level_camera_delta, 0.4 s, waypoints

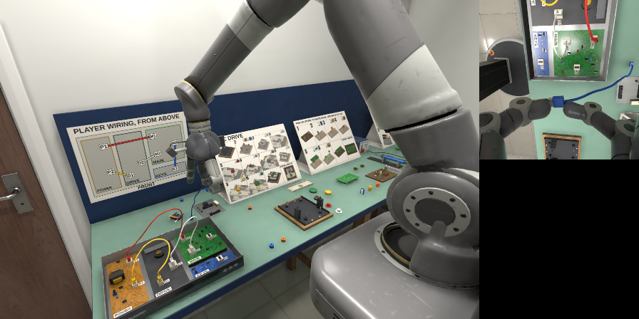R -104 339 622, 7 99 -10, -46 12 88, 15, tips 0 -23 159, 30 115 165, 0 15 159, -30 110 167. Base. Camera 1380, -2 37 93, 100 5 0

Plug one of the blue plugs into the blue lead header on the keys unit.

R564606397523500505485t500503498i500500500m500496499
